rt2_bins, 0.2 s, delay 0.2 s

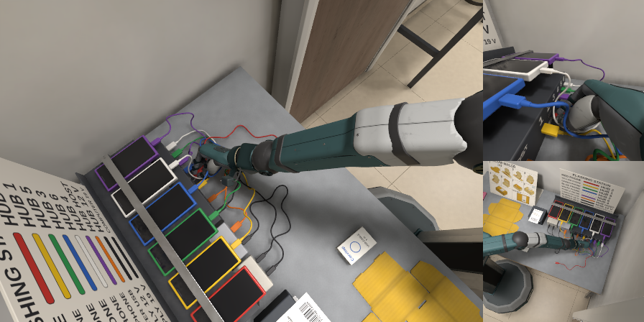R 656 501 41, 5 66 -75, 100 -7 0, 0, tips 13 43 123, 17 58 127, 7 45 63. Base. Camera 415 501 719, 27 -16 -95, -64 -77 -5

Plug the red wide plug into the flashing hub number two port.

0 128 128 128 128 128 128 255 128 128 128 128 128 128 128 128 128 128 128 128
